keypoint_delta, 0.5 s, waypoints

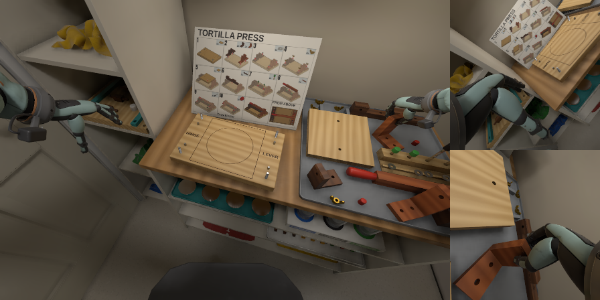R 565 415 442, 29 95 9, -29 0 96, 14, tips 13 27 104, 18 53 105, 4 54 105. L -295 317 290, 0 100 0, -43 0 -90, 81, tips 13 10 103, 18 -89 104, 3 -90 105. Base. Camera 498, 0 80 61, 100 0 0

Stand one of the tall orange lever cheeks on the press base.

R451423488496501506507501480t502523491i499485495m500492497 L500500500500500499500500499 B500500500
